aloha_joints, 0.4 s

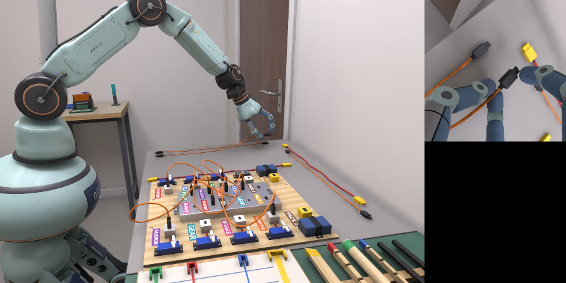R joints -16 40 87 -34 21 109, 648 146 52, 48 -4 -88, 36 -90 24, 20, tips 0 -8 147, 32 19 147, -7 4 147. Torso joints 270. Base. Camera 302 -831 367, 15 94 -31, 98 -17 -4
[-0.276, 0.698, 1.514, -0.587, 0.368, 1.904, 0.14, 0.000, -0.008, 0.147, 0.032, 0.019, 0.147, -0.007, 0.004, 0.147, 0.270, 0.000, 0.000, 0.000]

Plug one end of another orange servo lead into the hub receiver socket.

[-0.277, 0.699, 1.512, -0.588, 0.371, 1.904, 0.08, 0.000, -0.008, 0.146, 0.020, 0.012, 0.149, -0.007, 0.004, 0.147, 0.270, 0.000, 0.000, 0.000]
